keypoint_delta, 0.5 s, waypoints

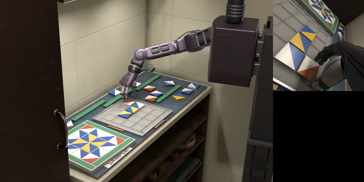R -28 880 1791, -2 100 -1, -60 -2 -80, 39, tips 13 12 105, 20 64 106, 5 64 106, -8 33 55, -18 33 50. Base. Camera 933, 0 43 90, 100 -1 0

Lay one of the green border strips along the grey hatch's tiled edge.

R545489613505499465497500541t501509498i500494499m500493498r500500500l500500499 B500500500
